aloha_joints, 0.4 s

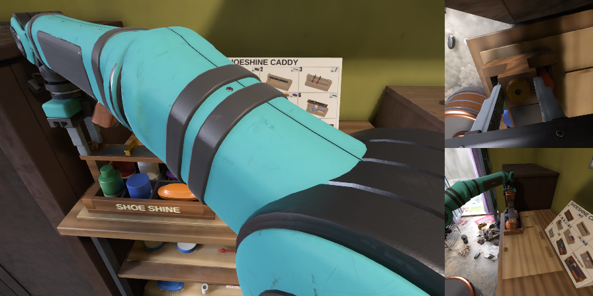R joints -68 30 58 0 91 140, 393 824 962, 0 0 -100, 95 32 0, 41. Camera 98 366 1245, 77 32 -55, 38 -92 -1
[-1.189, 0.525, 1.020, -0.003, 1.592, 2.437, 0.37]

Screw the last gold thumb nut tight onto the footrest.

[-1.189, 0.521, 1.008, -0.007, 1.606, 2.448, 0.37]
